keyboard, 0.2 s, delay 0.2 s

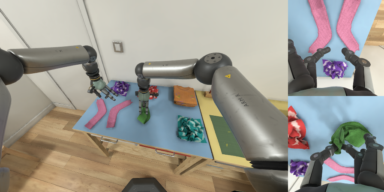R 2 541 484, 1 99 12, -5 12 -99, 1, tips 0 -4 144, 23 78 145, 0 15 145, -23 78 145. L -296 478 499, 0 100 0, -97 0 22, 29, tips 0 25 145, 23 -103 129, 0 -23 146, -23 -101 131. Base. Camera 1413, 0 69 72, 100 0 0

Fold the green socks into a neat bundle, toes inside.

R> a2 f2 s15 i2 e1 x1
